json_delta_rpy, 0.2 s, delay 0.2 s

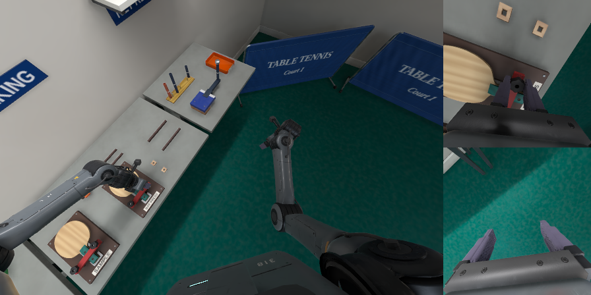R 473 -355 95, 17 9 -98, 37 -93 -2, 94. L 410 354 69, 0 0 -100, -57 -82 0, 29. Base. Camera 215 -14 865, 35 -9 -93, -24 -97 0

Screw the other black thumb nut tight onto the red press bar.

{"left": {"position": {"x": -0.1, "y": -0.3, "z": -0.1}, "rotation": {"roll": 0.0, "pitch": 0.0, "yaw": -21.6}, "grip": 0.00}}
